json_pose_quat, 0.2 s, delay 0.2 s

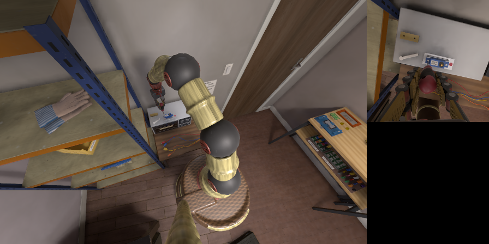R 658 161 209, 0 -1 -100, 27 -96 0, 29. Base. Camera 43 174 1003, 46 -15 -88, -30 -95 0
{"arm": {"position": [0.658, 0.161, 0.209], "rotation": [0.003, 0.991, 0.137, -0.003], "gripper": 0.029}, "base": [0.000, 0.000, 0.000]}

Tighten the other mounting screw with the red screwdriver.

{"arm": {"position": [0.657, 0.160, 0.209], "rotation": [0.000, 0.819, 0.573, -0.002], "gripper": 0.020}}
